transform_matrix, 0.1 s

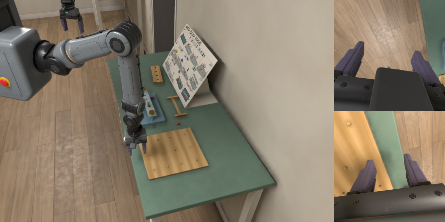R 9 -551 71, 0 -1 -100, -45 89 -1, 54. L 529 18 371, 0 0 -100, 0 -100 0, 94. Base. Camera -790 -930 1067, 73 21 -65, 28 -96 0
right matrix: -0.892 -0.451 0.004 0.009 -0.451 0.892 -0.008 -0.551 0.000 -0.008 -1.000 0.071; gripper: 0.054
left matrix: 1.000 0.000 0.000 0.529 0.000 -1.000 -0.001 0.018 0.000 0.001 -1.000 0.371; gripper: 0.094
base: 0.000 0.000 0.000

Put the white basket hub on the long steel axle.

right matrix: -0.892 -0.451 0.003 0.010 -0.451 0.892 -0.007 -0.549 0.000 -0.007 -1.000 0.070
left matrix: 1.000 0.000 0.000 0.530 0.000 -1.000 0.000 0.020 0.000 0.000 -1.000 0.372
base: 0.021 0.040 0.043
